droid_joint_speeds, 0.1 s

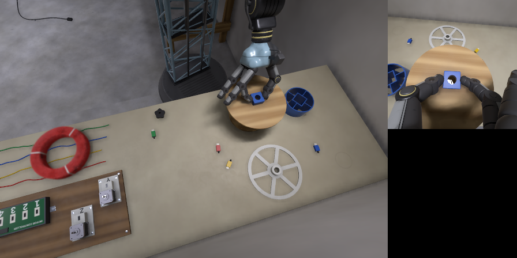R joints 8 58 -1 135 7 -51 91, 599 -119 157, 58 -20 -79, -28 -96 4, 34, tips 0 -31 175, 30 125 156, 0 27 177, -30 126 156. Torso joints 817. Base. Camera 774 -499 726, -29 20 -94, 51 86 2

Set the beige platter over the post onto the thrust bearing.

[-0.02, -0.01, 0.01, 0.01, 0.03, 0.00, -0.01, 0.87, 0.000, 0.000, 0.000, 0.000, 0.000, 0.000, 0.000, 0.000, 0.000, 0.000, 0.000, 0.000, 0.000, 0.000, 0.000, 0.00]
